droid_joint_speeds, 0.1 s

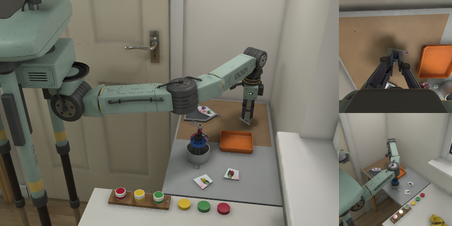R joints 10 96 -91 60 -84 92 -122, 839 229 51, 0 0 -100, -13 -99 0, 11. Torso joints 603. Base. Camera 600 -1069 883, -5 84 -54, 100 5 0

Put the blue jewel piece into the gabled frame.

[0.01, 0.06, 0.04, 0.00, 0.03, 0.06, -0.01, 0.94, 0.000, 0.000, 0.000, 0.00]
